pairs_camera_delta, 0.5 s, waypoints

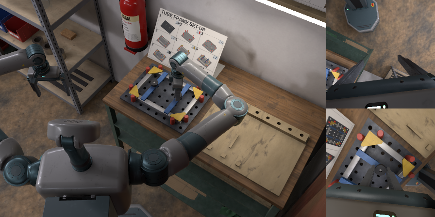R 78 -70 1760, 2 56 83, -12 82 -56, 41. L -513 -72 1605, 2 57 82, -100 3 1, 128. Base. Camera 1510, -2 -56 -82

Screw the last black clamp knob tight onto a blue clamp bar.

R: position x=+0 y=+1 z=-1 rotation rx=+0.1 ry=+3.6 rz=+5.2 grip=+15 | L: position x=+0 y=+0 z=+0 rotation rx=+0.1 ry=+0.0 rz=+0.0 | base forward=+0 left=+0 turn_left=+0.0
